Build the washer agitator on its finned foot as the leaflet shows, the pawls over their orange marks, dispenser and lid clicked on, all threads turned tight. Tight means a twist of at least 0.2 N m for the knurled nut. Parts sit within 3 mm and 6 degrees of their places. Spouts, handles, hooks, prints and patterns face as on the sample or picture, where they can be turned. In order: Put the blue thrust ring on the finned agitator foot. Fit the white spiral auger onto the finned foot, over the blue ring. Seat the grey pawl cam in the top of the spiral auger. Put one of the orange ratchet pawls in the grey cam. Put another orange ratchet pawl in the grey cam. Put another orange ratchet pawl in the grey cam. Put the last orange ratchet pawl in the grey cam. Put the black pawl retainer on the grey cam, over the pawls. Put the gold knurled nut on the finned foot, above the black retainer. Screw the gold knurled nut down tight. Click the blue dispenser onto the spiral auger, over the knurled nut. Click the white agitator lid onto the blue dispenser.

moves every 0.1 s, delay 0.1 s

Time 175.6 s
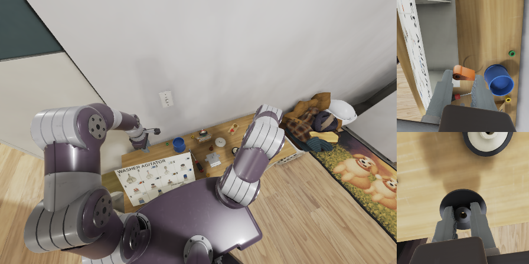C555 R564714345501600500593499536021e559588336 L428658339500600500497500600028e435548293

R456466498
R457467498
R457467498
R456467499
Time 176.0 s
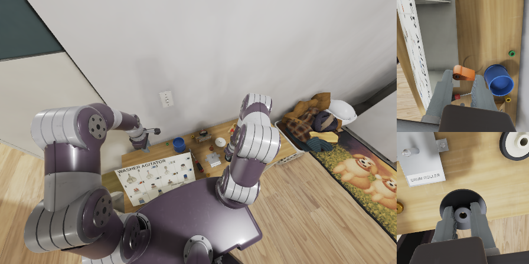C555 R546699345501600500593499536021e543573335 L428658339500600500497500600028e435548293

R456467499
R456467498
R459469498
R469477497
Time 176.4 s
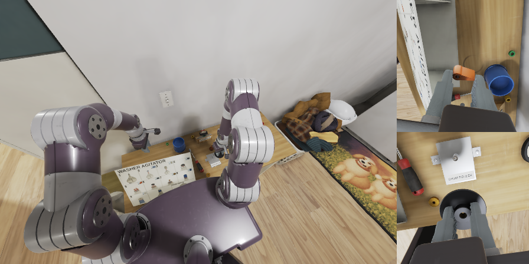C555 R527684346501600500593499536021e527558335 L429658339500600500497500600028e435548293

R479486497
R483489498
R484488499
R484488499
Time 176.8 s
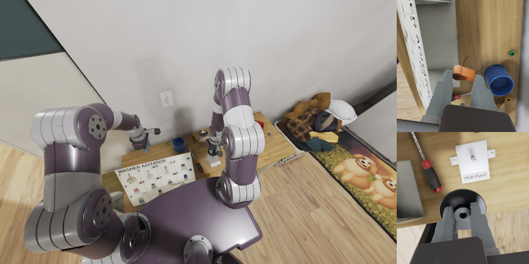C555 R519678345500600500593500536021e520552336 L428658339500600500497500600028e435548292

R486489498
R486489497
R486489497
R486490498
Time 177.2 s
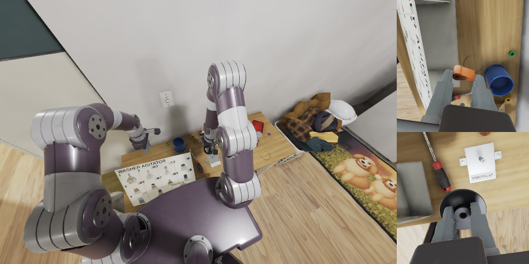C555 R513672345501600500593499536021e516547333 L429658339500600500497500600028e435548293

R486490498
R485488499
R478484499
R467477499
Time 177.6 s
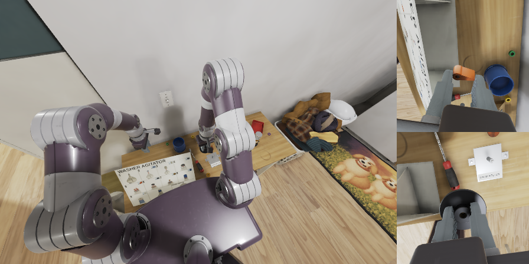C555 R505667345500600500593500536021e512543327 L428658339500600500497500600028e435548292

R466479499
R472487499
R483494499
R494498500
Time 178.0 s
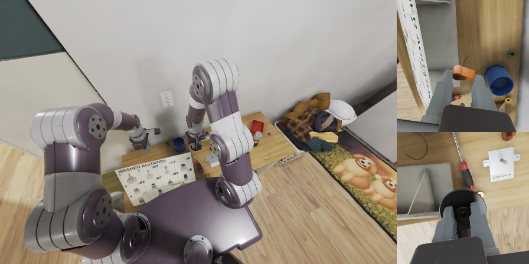C555 R494661345501600500593499536021e507540321 L429658339500600500497500600028e436548293

hold
R501499499500500501500
hold
hold
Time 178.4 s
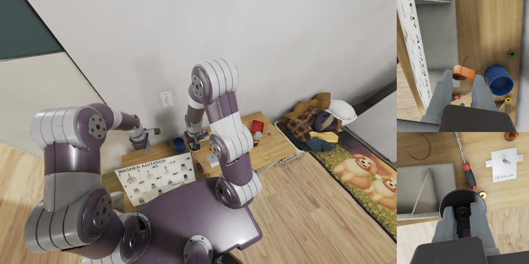C555 R493661345500600500593501536021e507540321 L429658339500600500497500600028e435548293

hold
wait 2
R501500500
hold
hold
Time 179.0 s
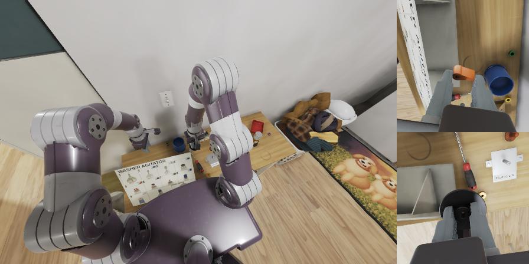C555 R493661345500600500593500536021e507541321 L429658339500600500497500600028e435548293

R501499499
B496503500
B485510500
B472519500
B463525500
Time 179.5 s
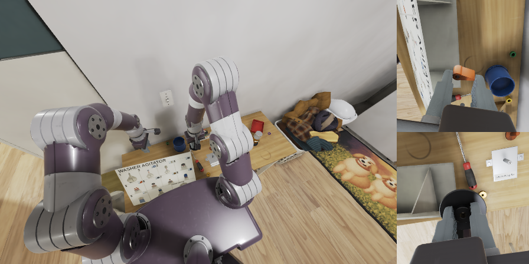C555 R493662344499600499593501536021e506540315 L428659337499600500497500600028e434548286

B460526500
B464524500
B474518499
B487509499
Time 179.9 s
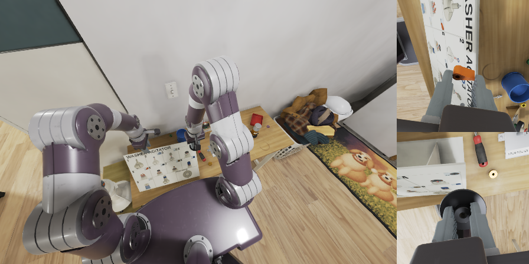C554 R494660347500600501593500536021e507541324 L429658340500600501497499600028e435548295

B498505500
B502512500
B501524500
B500535500
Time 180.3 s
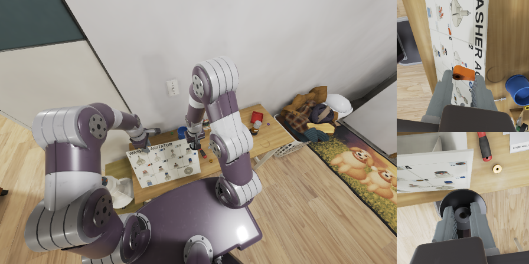C555 R492662345499600499593501536021e503541319 L428658338499600500497500600028e431548290

B500544500
B500552500
B500558499
B500561499
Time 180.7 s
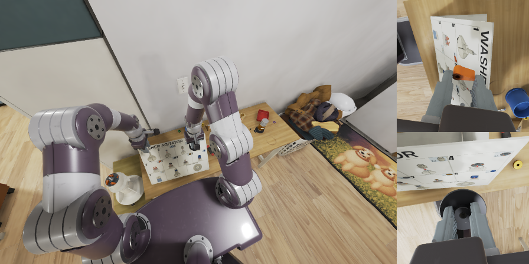C555 R493661346500600500593500536021e504541321 L428658339500600501497499600028e432548292

B500563499
B500565499
B500564500
B500560500
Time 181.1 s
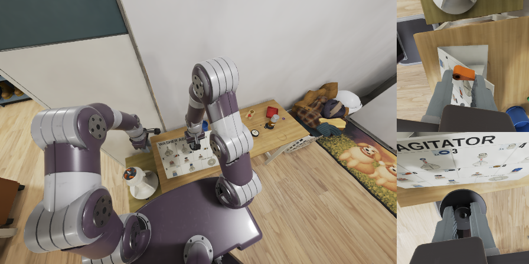C555 R493661345500600500593501536021e504540320 L429658339500600500497500600028e432548291

B501555499
B501549499
B500540500
B500531500
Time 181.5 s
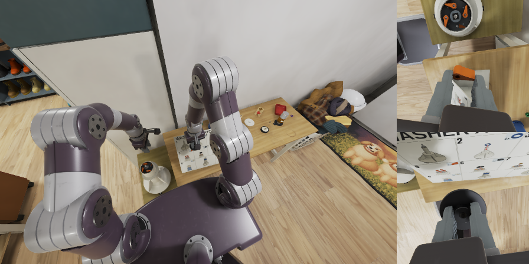C555 R494661346500600500593500536021e507541321 L429658339500600501497499600028e435548292

B500520500
B500510500
hold
hold
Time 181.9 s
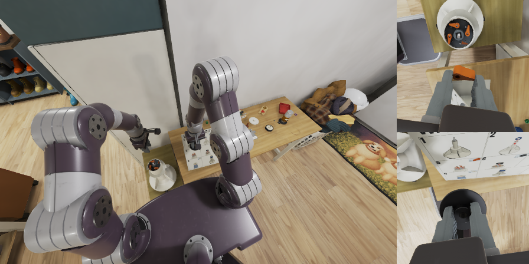C555 R494661346500600500593500536021e509541322 L429658339500600501497499600028e437548293

hold
hold
hold
L500508498500500498500
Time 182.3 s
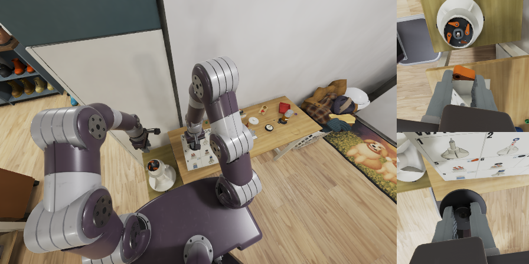C555 R493661345500600500593501536021e507540321 L428658339500600500497500600028e435548292

L501520499500500496500
L503533500501500493500
L504543500501500490500
L503549499501500489500
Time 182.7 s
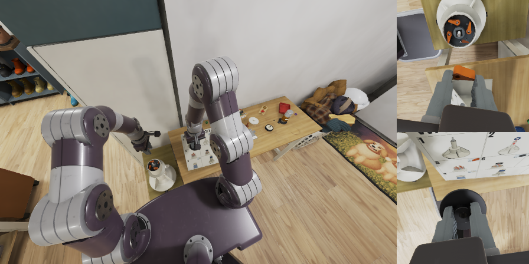C555 R493661346500600500593500536021e507541321 L429670339508600500497500600028e431557300

L502552499501500489500
L502551499501499490500
L502547499501499492500
L502535499502500496500
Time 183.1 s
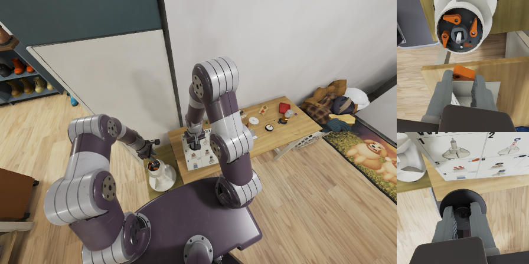C555 R494661345500600500593500536021e507540321 L431692339524597500496501600028e425576308

L501524499
L501512499
L500503499500500500500
L500499499
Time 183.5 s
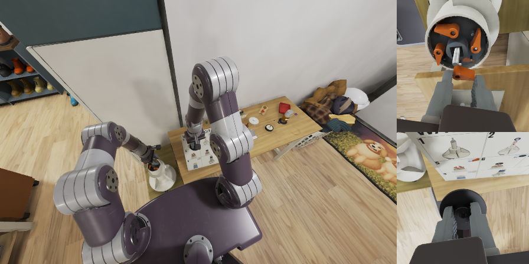C555 R494661345500600500593500536021e507540321 L431702338526597501497500600028e423582310

hold
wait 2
L501499499
L502499499
hold
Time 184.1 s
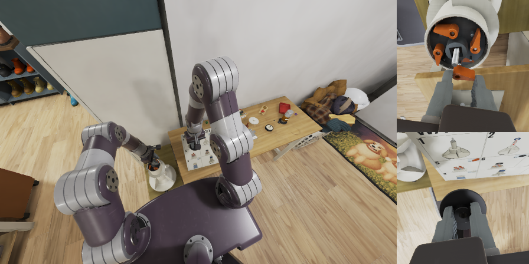C555 R494661345500600500593500536021e507540321 L431701339526596501497500600028e424582310

hold
hold
L501500499500499500500
L501502500500498500500
L502503500
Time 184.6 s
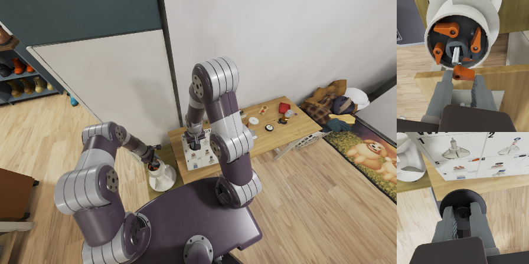C555 R494661345500600500593500536021e507540321 L431702339526596501496500600028e424583310

L502504500501499500500
L501504500501499500500
L500504499
L499504499
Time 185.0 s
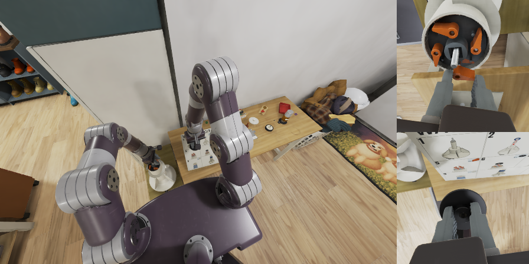C555 R493661345500600500593500536021e507540321 L432704339526596502494500600028e424585310

L500504499
L501504499
L500504499
L500504499
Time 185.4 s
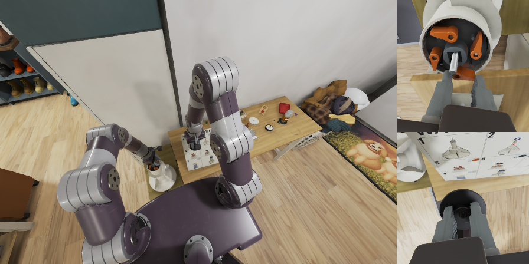C555 R494661345500600500593500536021e507540321 L432706339526596502494500600028e424587311

L500504499
L500503499
hold
hold
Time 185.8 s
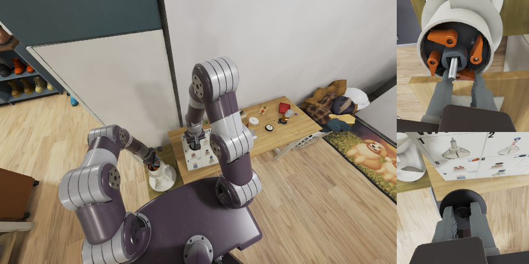C555 R494661345500600500593500536021e507540321 L432708339526596502494500600028e423588311

hold
L501500499500500500510
L501500499500500500507
hold
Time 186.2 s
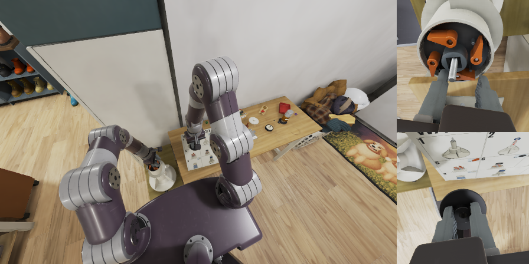C555 R494661345500600500593500536021e507540321 L432708339526596502494500600035e424588311

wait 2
L500499499
L500498499
L500496499
L500492499
L500488499
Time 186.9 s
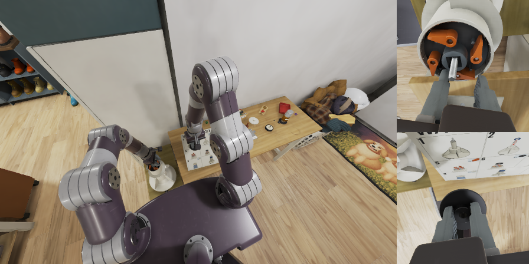C555 R494661345500600500593500536021e507540321 L432707339526596502494500600035e424587311

L499481498500501500500
L497471497500503501500
R496501498 L488466495500509502500
R488505497 L477467491499517504500
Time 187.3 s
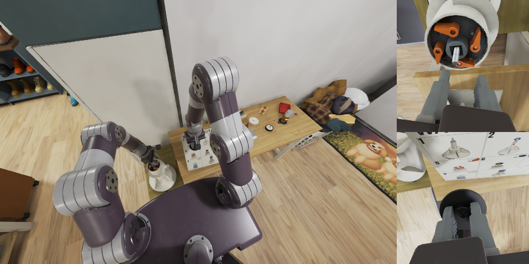C555 R493661345500600500593500536021e507541321 L430697338525597501498499600035e423577308

R476510495 L467470488500524505491
R464515493 L460471486501529506500
R456519492 L457472485501531507500
R452521491 L456472485502532507500
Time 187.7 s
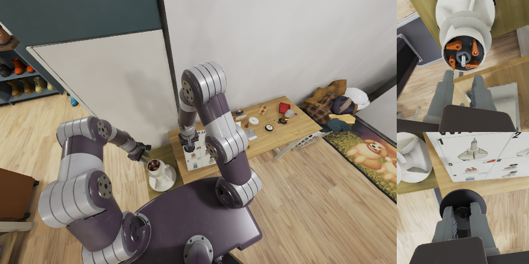C555 R481667344500600500593500536021e495547323 L415684334517598495535499594026e418566301

R452521490 L457471486502532507500
R452521490 L458471486503532506500
R453521491 L459472487504531506500
R452521491 L461473488504530505500
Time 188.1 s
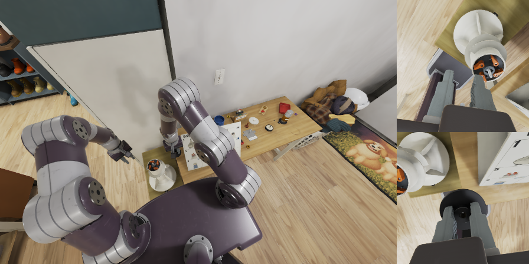C555 R460677341501600500593499536021e480558321 L396672328506600495575498566026e414558293

R452521491 L467477490503525504500
R452521491 L476483492502518503500
R454521492 L486490495501511502500
R456521493 L496495498500505501500
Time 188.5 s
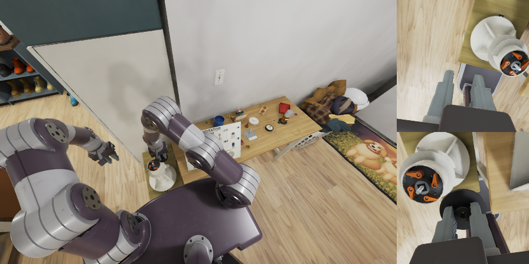C555 R438686337501600500593499536021e468573318 L383663325501600500592499538026e411554287

R465520494
R478518495 L502499500
R489512497
R496505499500499501500
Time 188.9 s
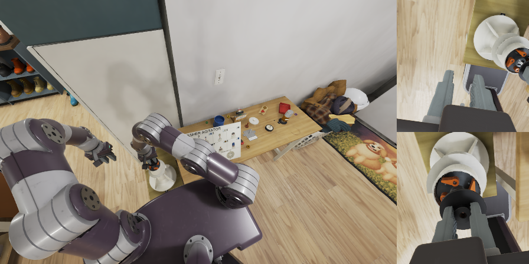C555 R425695335501600500593499536021e462584316 L383663325500600500593500536026e411554287

hold
L501499499
hold
hold
hold
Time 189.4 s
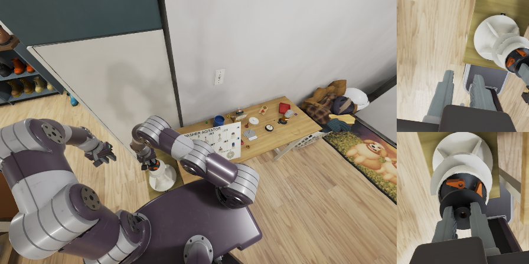C555 R424696335500600500593500537021e462584316 L383663325500600499593500536026e411554287

R502498499 L502499500
hold
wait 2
R502500500
R502502499
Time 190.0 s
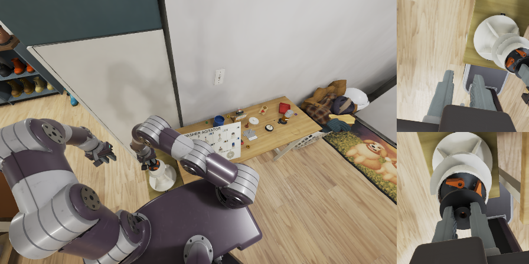C555 R424696335500600500593500537021e462584316 L383663325500600499593500536026e411554287

R501504499
R501504500
R501504501
R501504500
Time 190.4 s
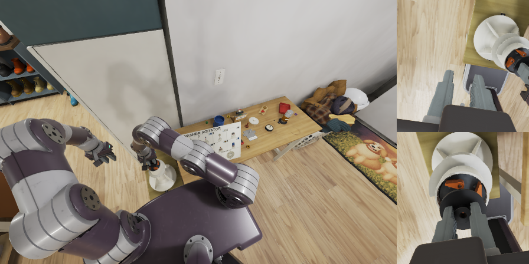C555 R424698336500600500593500537021e462586316 L383663325500600500593500536026e411554287

R502504500
R502504500
R502504499
R502504499
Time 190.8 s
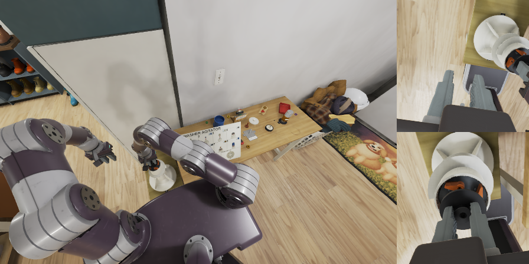C555 R424700336500600500593500537021e462588316 L383663325500600500593500536026e411554287

R502504500
R501504500
R502505500
R502505499
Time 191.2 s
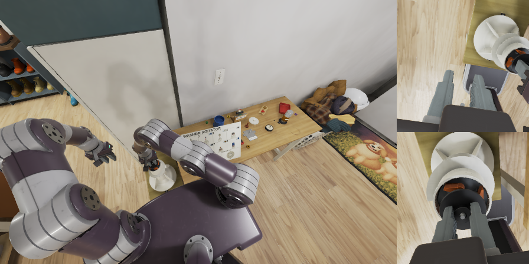C555 R424702336500600500593500537021e461590317 L383663325500600500593500536026e411554287

R502504499
R502504500
R502503500
hold
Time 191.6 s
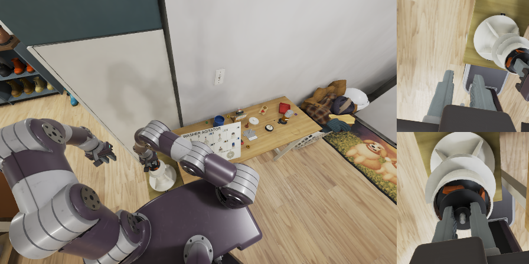C555 R424704336500600500593500537021e461591317 L383663325500600500593500536026e411554287

hold
R501499500
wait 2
L502498499
hold
